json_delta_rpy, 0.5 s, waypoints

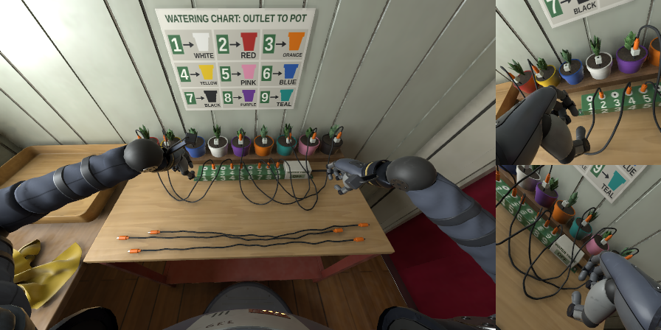R 448 -282 143, 5 4 -100, 97 23 6, 10, tips 17 29 107, 17 65 108, 6 44 74, -10 40 66, -22 39 60. L 498 191 149, 4 -29 -96, -94 -34 7, 10, tips 18 -29 107, 18 -64 108, 7 -43 74, -10 -40 66, -21 -39 60. Base. Head 0 48. Camera 129 0 593, 67 0 -74, 0 -100 0

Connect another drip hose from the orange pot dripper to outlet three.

{"right": {"position": {"x": -77.3, "y": -121.8, "z": -76.7}, "rotation": {"roll": -21.9, "pitch": -2.9, "yaw": -11.6}, "grip": 0.11, "thumb": {"thumb_x": 0.0, "thumb_y": 0.2, "thumb_z": 0.0}, "index": {"index_x": -0.3, "index_y": 0.0, "index_z": -0.3}, "middle": {"middle_x": -0.1, "middle_y": 0.2, "middle_z": 0.3}, "ring": {"ring_x": -0.5, "ring_y": 0.2, "ring_z": 0.0}, "little": {"little_x": 0.5, "little_y": 0.1, "little_z": -0.2}}, "left": {"position": {"x": -113.0, "y": 89.5, "z": -45.1}, "rotation": {"roll": 23.9, "pitch": 15.1, "yaw": -13.0}, "grip": 0.09, "thumb": {"thumb_x": -0.1, "thumb_y": 0.0, "thumb_z": 0.0}, "index": {"index_x": 0.1, "index_y": -0.8, "index_z": 0.0}, "middle": {"middle_x": 0.0, "middle_y": -0.1, "middle_z": 0.2}, "ring": {"ring_x": 0.0, "ring_y": 0.0, "ring_z": -0.7}, "little": {"little_x": 0.1, "little_y": 0.6, "little_z": 0.2}}}
